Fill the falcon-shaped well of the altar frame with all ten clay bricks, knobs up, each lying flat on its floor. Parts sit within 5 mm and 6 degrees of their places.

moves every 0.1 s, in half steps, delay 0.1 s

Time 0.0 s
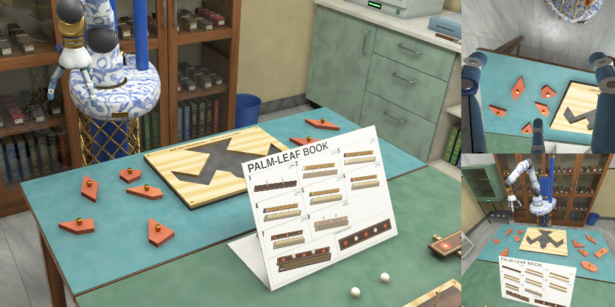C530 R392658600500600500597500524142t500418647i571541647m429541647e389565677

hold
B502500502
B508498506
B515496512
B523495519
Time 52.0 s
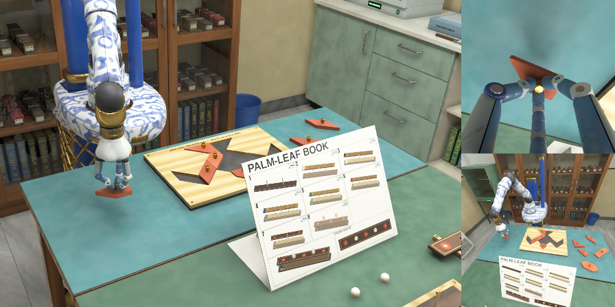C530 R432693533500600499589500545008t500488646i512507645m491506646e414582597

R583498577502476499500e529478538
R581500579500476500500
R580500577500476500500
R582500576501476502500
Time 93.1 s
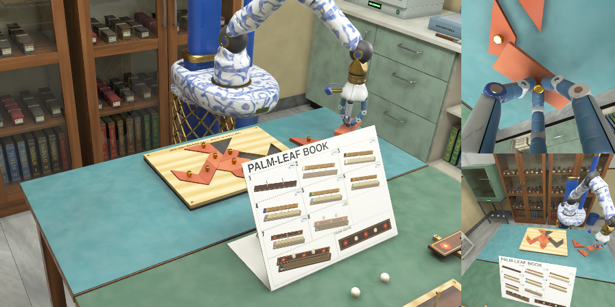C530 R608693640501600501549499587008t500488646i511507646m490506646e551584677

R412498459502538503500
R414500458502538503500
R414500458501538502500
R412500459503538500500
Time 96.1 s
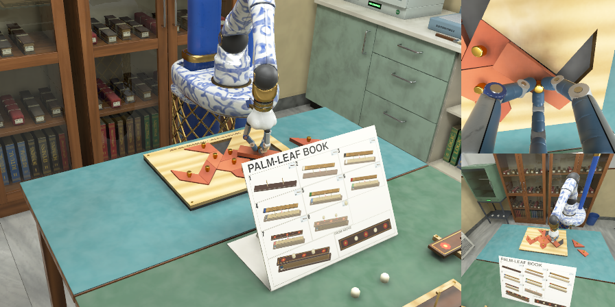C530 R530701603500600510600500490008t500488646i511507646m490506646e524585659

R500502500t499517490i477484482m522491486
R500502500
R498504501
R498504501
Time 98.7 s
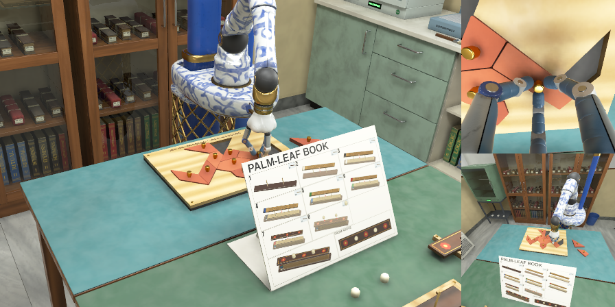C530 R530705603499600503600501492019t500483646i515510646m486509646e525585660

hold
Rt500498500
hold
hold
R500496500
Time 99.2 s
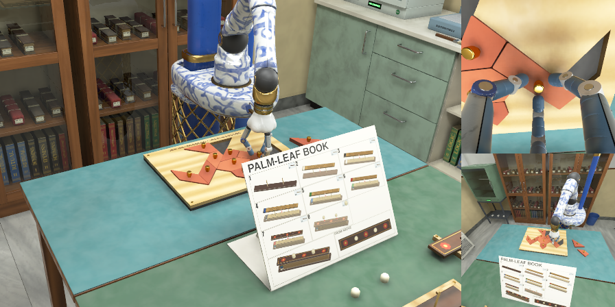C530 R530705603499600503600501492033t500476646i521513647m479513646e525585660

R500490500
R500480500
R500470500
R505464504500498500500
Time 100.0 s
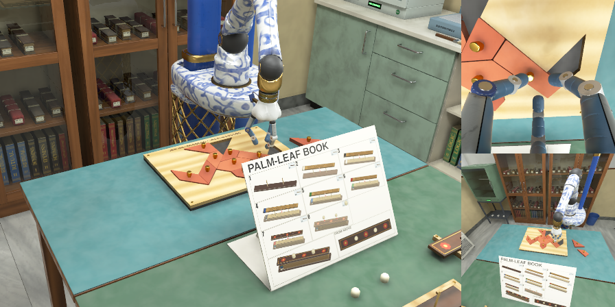C530 R535696607499600502600501498033t500476646i521513647m479513646e525580666

R576496555500470500500
R581500559499468498500
R582500560499468498500
R582500560499468498500
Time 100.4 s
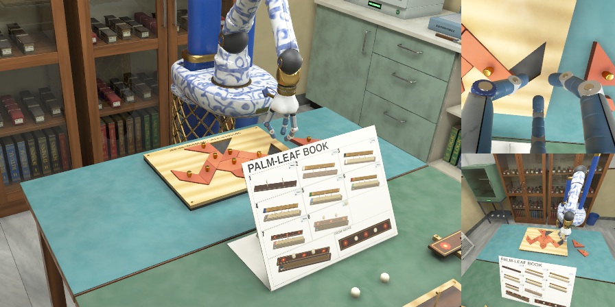C530 R553695620499600501597501523033t500476646i521513647m479513646e530576674

R582500560500468500500e529494528
R580502557499468498500e530498525
R576506555500470497500e528500519
R561512546500476497500
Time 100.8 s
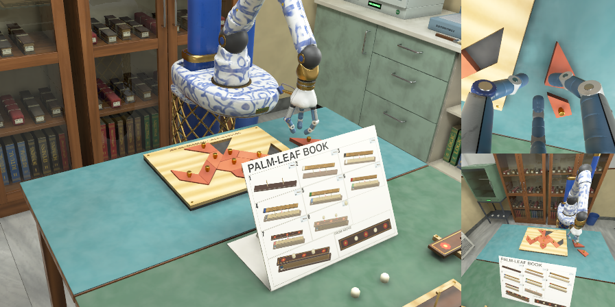C530 R568696630499600500591501542033t500476646i521513647m479513646e535575679

R547514534500482500500
R528512519500488500500
R512508509
R502506503
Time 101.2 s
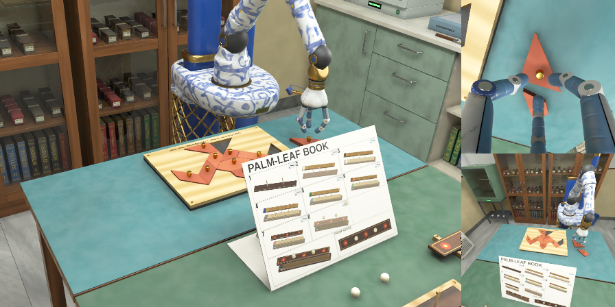C530 R576698636499600500585501552033t500476646i521513647m479513646e539576680

hold
hold
hold
R500510500t500504500i496497500m503498500
R500522500
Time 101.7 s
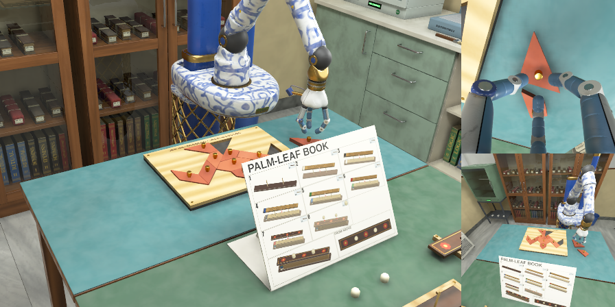C530 R577699637500600500585500552032t500477646i521512647m479512646e540576679

R500530500t500504500i496497500
R500532500t500504500i496497500m503498500
R500530500t500504500i496498500m503498500
R500522500t500504500i496498500m503498500
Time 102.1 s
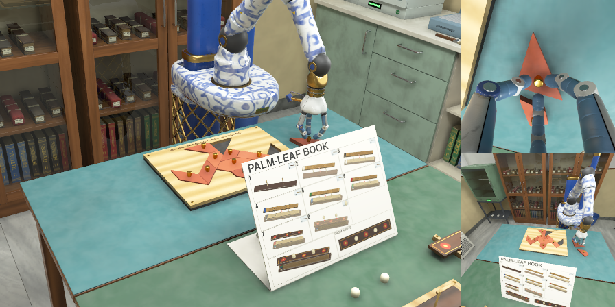C530 R577706637500600500585500552021t500482646i516509647m483510646e542579676

R500514500t500504500i495498500m503498500
R500506500t500504500i495497500m503498500
Rt500504500i495497500m503498500
Rt500499500i500500499m503498500
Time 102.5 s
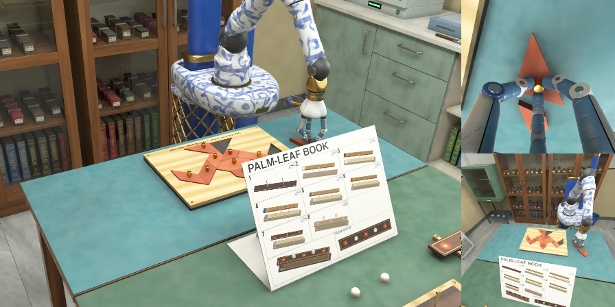C530 R577708637500600500585500552014t500486647i513507647m486508646e543580675

R499502498t500499500m504498500
Ri501500499
Rm504498500
Rt500505498i494496497m504497497
Rt500511495i485491492m513493492
Rt500511495m513493492
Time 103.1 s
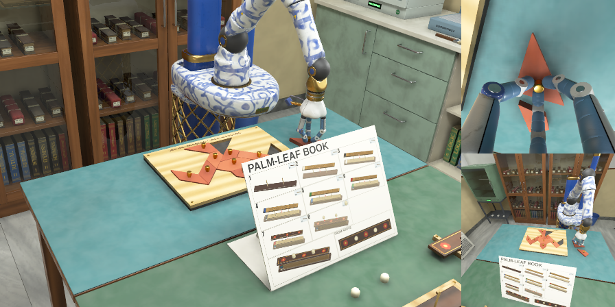C530 R577708637500600500585500552011t500486646i513507646m489506646e543580675

Rt500512494i484491491m514492491
Rt500512493i484491490m515492490
R500492500
R500482500
R498468501t500512494
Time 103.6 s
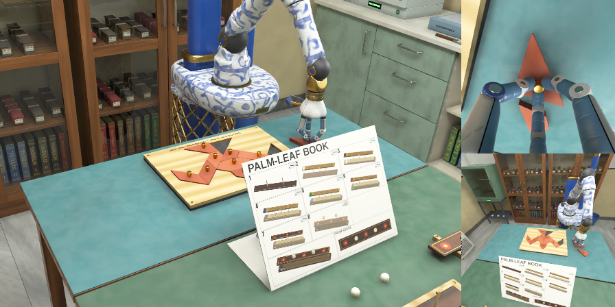C530 R577707637500600500585500552009t500487646i511507646m490506645e543580675

R498454501
R496448501500502500500t500513493i483490489m515491490
R489448499500508500500t500515492i481489487m518490488
R475458494500516500500t500517491i479487485m520489486
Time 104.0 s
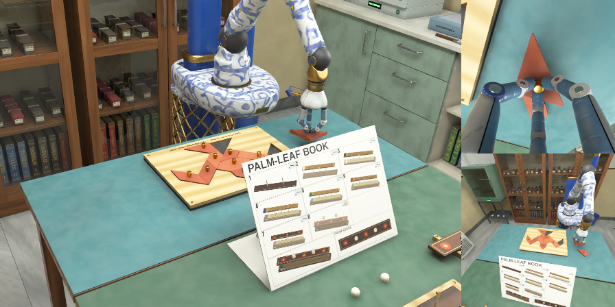C530 R576698637500600500586500551009t500487646i511507646m490505645e539576679

R461474492501524502500t500517490i478487484m521488485
R451488490503532500500
R446496489503536500500
R443498489501538502500
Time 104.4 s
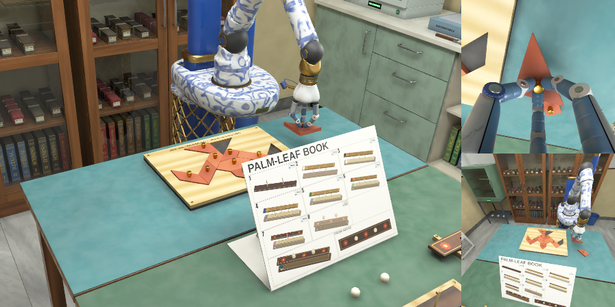C530 R568693635500600501594500534008t500487645i511507646m490506645e534573683

R443498489501538502500
R441500490501538502500
R440500488501538502500
R443498489501538502500
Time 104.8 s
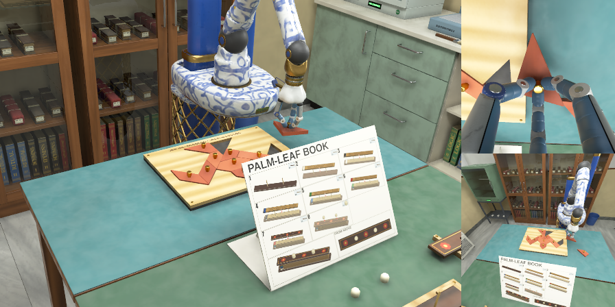C530 R554693632499600502600500504008t500487645i511507646m490506645e529571683

R443498489501538502500
R443500489501538502500
R441500490500538503500
R441500490501538504500
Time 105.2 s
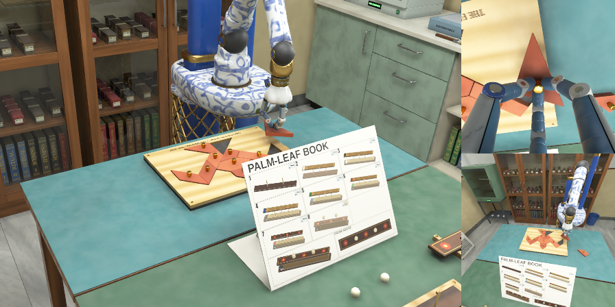C530 R542693630499600502597501476008t500487645i511507646m490506645e526570683

R443498489502536503500
R442498487501536502500
R442500487500538503500
R443500489500538503500
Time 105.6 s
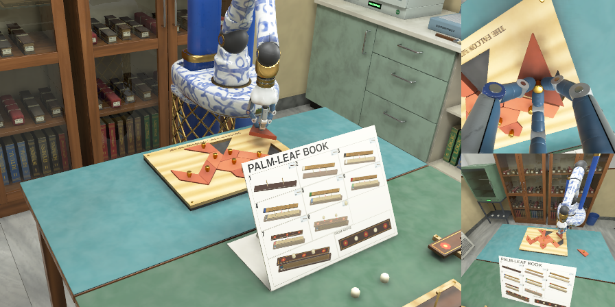C530 R531693628499600503589503454008t500487645i511507646m490506645e524570682

R443500489500538503500
R441498490500538503500
R443498489500538503500m521489486
R443498489500538503500
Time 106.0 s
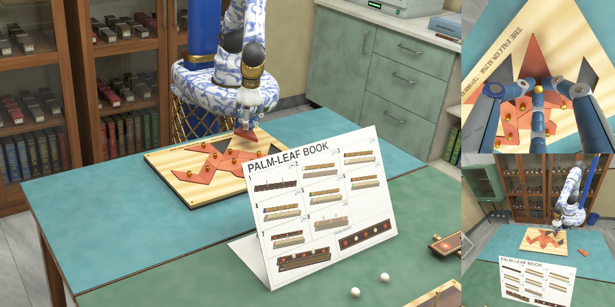C530 R519693626498600504573504432008t500487645i511507646m490506645e522571680

R443500489502538503500e498508484
R443502489502536503500e498510481
R445508487500536503500e497510480
R451512490500532503500
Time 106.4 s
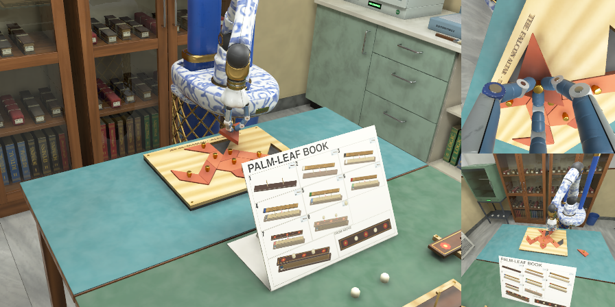C530 R507694623497600506552506415008t500487645i511507646m490506645e520572677

R464516493500524503500
R479520496500514503500
R489520499498506501500
R494516499
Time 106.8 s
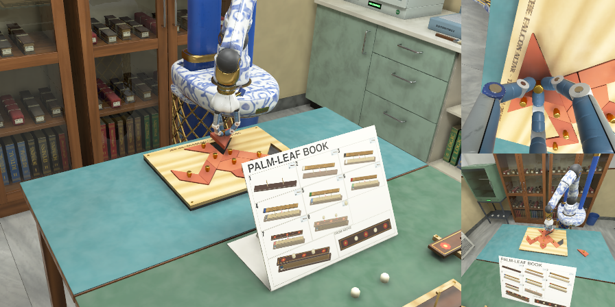C530 R500698622497600506538507408008t500487645i511507646m490506645e520574672

R500512500
R502508499500500500500
hold
hold
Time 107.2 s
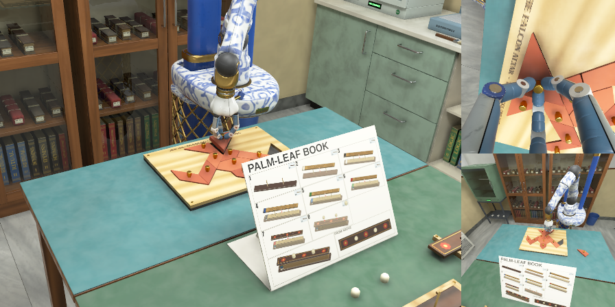C530 R500700621497600506538506408008t500487645i511507646m490506645e520576670

hold
hold
R498500501502500499500
R498502501
hold
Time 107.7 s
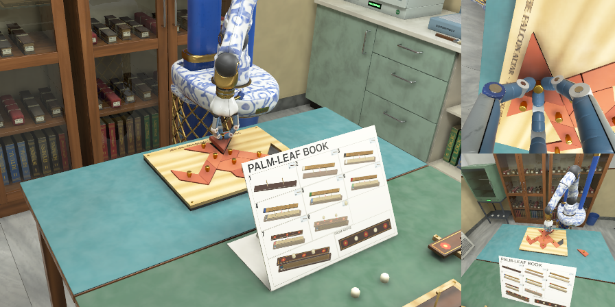C530 R500700622497600506538507408008t500487645i511507646m490506645e519576670

R499502498
R500504500
R500504500
R500504500
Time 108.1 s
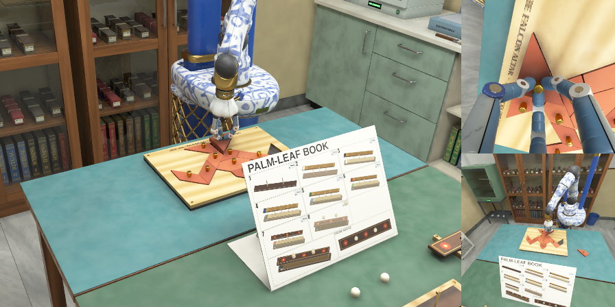C530 R500701622497600506538507408008t500487645i511507646m490506645e519576669

R497504500
R497504500
R499504498
R500504497
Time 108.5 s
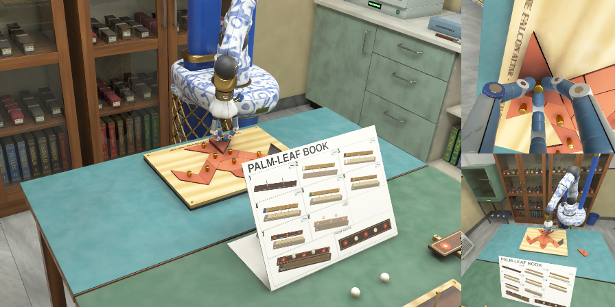C530 R499702621497600506538507408008t500487645i511507646m490506645e519577668

R502504499
R502502499
R500504500498500497500
R500506503495500496500
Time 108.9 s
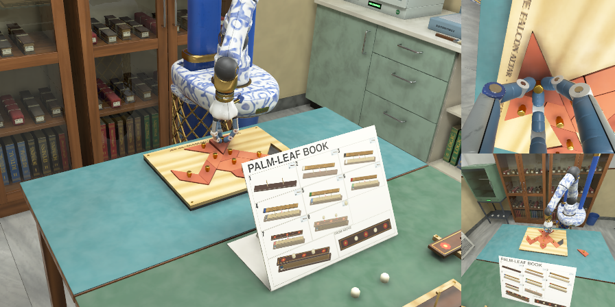C530 R500703621497600506538507408008t500487645i511507646m491506645e519578667

R498506504494500495500t499517491i477487484m520489487
R499506506494500495500
R500506503495500496500
hold
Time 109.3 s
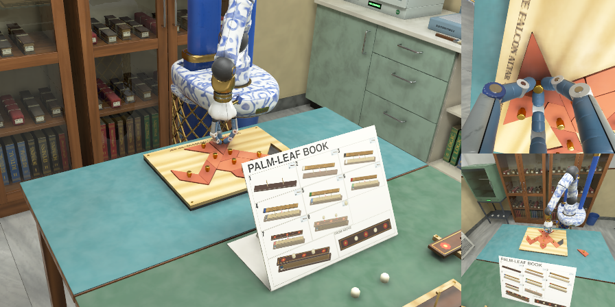C530 R499705622501600502538501408008t500488646i511507646m490506645e517577668

R500500500
hold
hold
Rt500509496i488493493m511494494
Rt500499500i499500500m501500500
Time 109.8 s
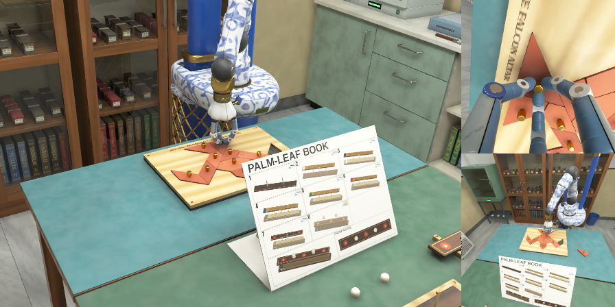C530 R499705622501600501538501407008t500488646i511507646m490506645e516577668

Ri501500500m499500500
Rt500499500i501501500m499501500
Rt500499499i501501499m498501499
Rt500498499i502501499m498501499
Rt500491500i508504500m491505500
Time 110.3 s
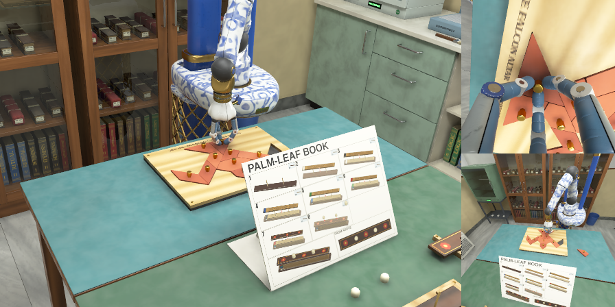C530 R499705622501600501538501407013t500485646i513508646m488507646e516577668

hold
Ri506503501m493504501
hold
R500498500
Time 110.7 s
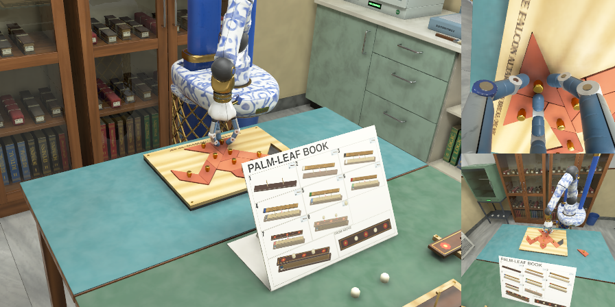C530 R499705622501600501538501407030t500477646i520512646m481511646e516577668

R500494500
R500486500
R500474500
R506466501
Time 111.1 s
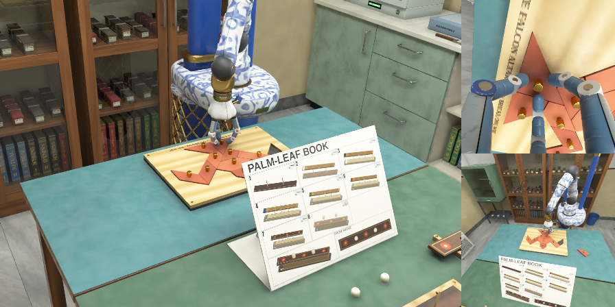C530 R499704622501600501538501407031t500476646i520512646m480512646e516576669

R511462501500498500500
R530466502500496500500
R557474501500492500500
R582486502500488500500
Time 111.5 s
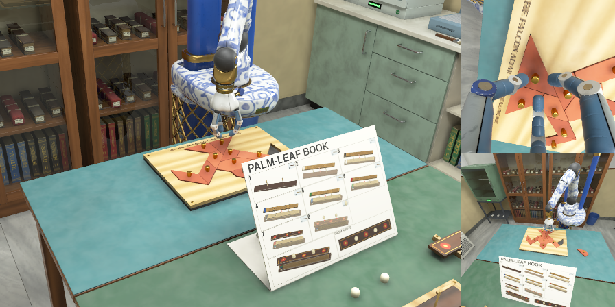C530 R502697622501600501539500408031t500476646i520512646m480512646e517573675

R600494501500486500500
R605498502500486500500
R611500502500484500500
R611500502500484500500
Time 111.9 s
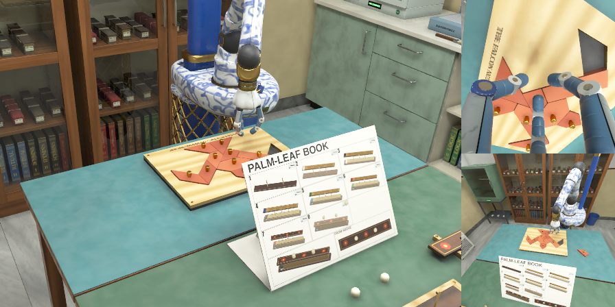C530 R524695622500600501549500413031t500476646i520512646m480512646e526572679

R611500502499484498500
R611498502499486498500
R610498501500486500500
R610500501500484500500e550518502
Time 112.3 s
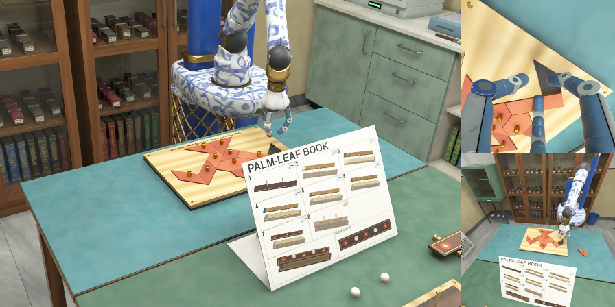C530 R545695623500600500557500418031t500476646i520512647m480512646e533574680

R611500502499484498500e550520502
R611498502499484498500e547522502
R610498501499486498500e547524499
R610502501499486498500
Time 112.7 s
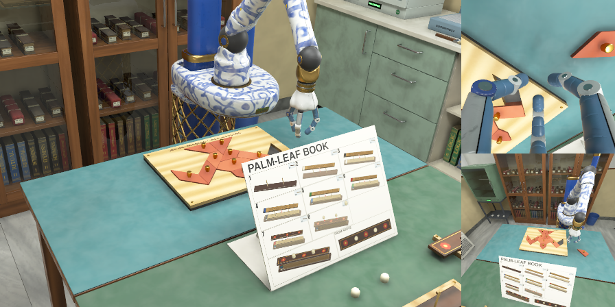C530 R568695623500600500566500425031t500476646i520512647m480512646e543578680

R608506502499486498500
R595510502499486498500
R574512501499490498500
R548514500499494498500
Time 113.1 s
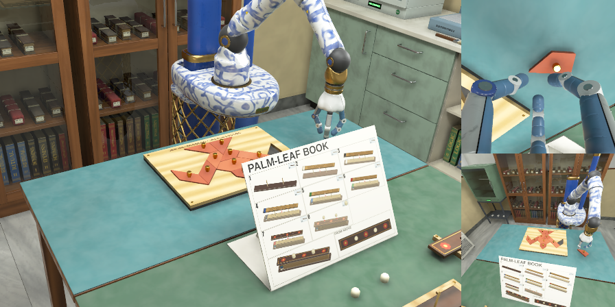C530 R592696624500600500574500432031t500476646i520512647m480512646e555586679

R523512500
R507506499
R500502500
R500500500500498500500
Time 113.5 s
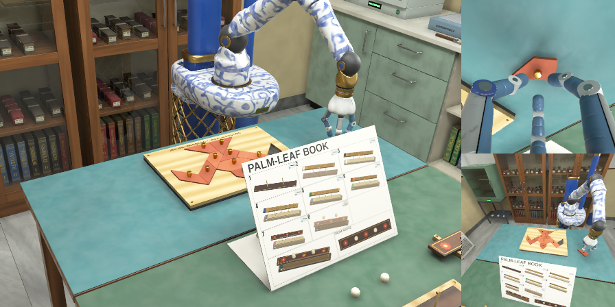C530 R597698624500600500575500434031t500476646i520512647m480512646e557588678

R500500500
hold
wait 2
R498500501
hold
